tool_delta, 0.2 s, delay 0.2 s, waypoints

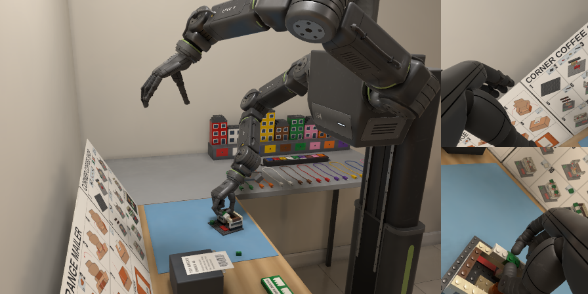R 16 568 1125, -3 99 -12, -85 -9 -52, 6, tips 14 25 91, 15 49 92, 6 37 54, -8 36 48, -18 35 44. L -129 163 920, 0 100 0, 96 0 27, 81, tips 13 10 103, 18 -89 104, 3 -90 105, -11 -90 102, -24 -88 86. Base. Camera 1412, 0 29 96, 100 -1 0

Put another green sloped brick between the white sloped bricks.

R500500502500500499497t500501499i500498499m500500500r500500500l500499501 L500500500500500500500 B500500500
